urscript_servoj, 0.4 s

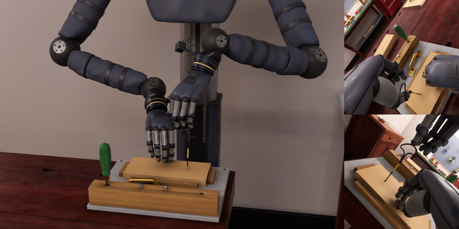R joints 30 29 -89 103 -31 -58 87, 432 -1 37, 36 14 -92, 87 32 39, 1, tips 15 39 124, 21 55 125, 4 55 125, -12 56 122, -27 58 110. L joints 27 27 -50 116 24 -76 29, 460 47 153, -2 -1 -100, -87 50 2, 27, tips 13 -27 124, 22 -66 126, 2 -71 125, -12 -65 121, -28 -70 110. Torso joints 917. Base. Camera 1688 273 652, -91 -19 -36, -20 98 -1
servoj([0.5165, 0.5047, -1.5463, 1.7894, -0.5448, -1.0041, 1.5257]) # right
rq_move(252) # right
set_thumb([0.015, 0.039, 0.124]) # right
set_index([0.021, 0.055, 0.125]) # right
set_middle([0.004, 0.055, 0.125]) # right
set_ring([-0.012, 0.056, 0.122]) # right
set_little([-0.027, 0.058, 0.110]) # right
servoj([0.4714, 0.4790, -0.8713, 2.0175, 0.4206, -1.3332, 0.4984]) # left
rq_move(184) # left
set_thumb([0.013, -0.027, 0.124]) # left
set_index([0.022, -0.066, 0.126]) # left
set_middle([0.002, -0.071, 0.125]) # left
set_ring([-0.012, -0.065, 0.121]) # left
set_little([-0.028, -0.070, 0.110]) # left
set_torso([0.917])
set_base([0.000, 0.000, 0.0000])

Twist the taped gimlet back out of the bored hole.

servoj([0.5120, 0.5029, -1.5499, 1.7720, -0.5459, -0.9961, 1.5315]) # right
rq_move(207) # right
set_thumb([0.015, 0.022, 0.127]) # right
set_middle([0.004, 0.054, 0.125]) # right
set_little([-0.028, 0.058, 0.110]) # right
servoj([0.6807, 0.6042, -0.9516, 1.8341, 1.1640, -1.1573, -0.4186]) # left
rq_move(179) # left
set_thumb([0.015, -0.025, 0.124]) # left
set_index([0.021, -0.069, 0.125]) # left
set_middle([0.004, -0.069, 0.125]) # left
set_ring([-0.012, -0.069, 0.122]) # left
set_little([-0.027, -0.072, 0.109]) # left
set_base([0.000, 0.000, -0.0001])
